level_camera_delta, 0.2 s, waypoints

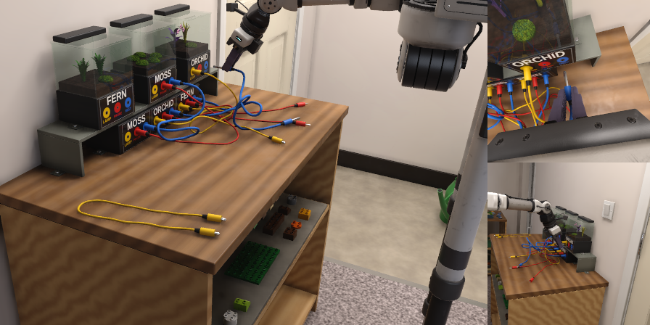R -23 398 1421, -45 87 21, 41 0 91, 11. Camera 525, 2 44 90, 100 -5 0

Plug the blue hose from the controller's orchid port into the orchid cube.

R495500503500500500489
